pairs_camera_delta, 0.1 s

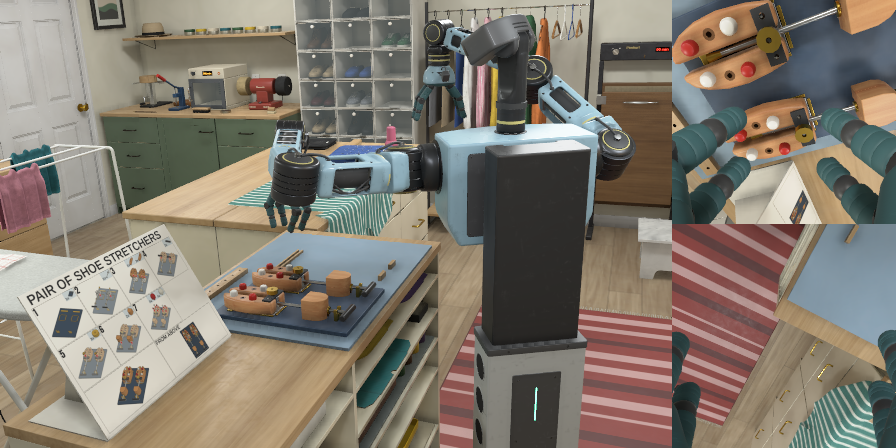R 287 -308 1901, 4 95 32, -100 7 -7, 112, tips 19 -66 131, 19 66 131, -19 66 131, -19 -66 131. L -120 -1 1679, -4 98 21, 73 18 -66, 45, tips 18 30 131, 19 -31 131, -19 -30 131, -19 30 131. Base. Camera 1605, -5 -95 -31

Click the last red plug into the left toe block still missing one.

done
